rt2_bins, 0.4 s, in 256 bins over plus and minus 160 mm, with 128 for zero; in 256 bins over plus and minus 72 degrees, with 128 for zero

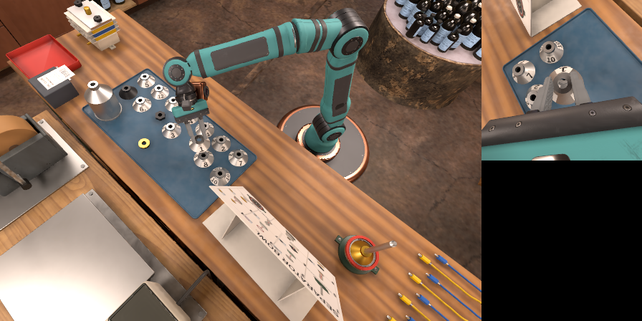R 776 -74 115, 7 64 -76, 99 -12 0, 30. Base. Camera 961 377 874, -31 -35 -88, -84 53 8

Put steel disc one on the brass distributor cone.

0 97 196 149 129 128 128 255 128 128 128
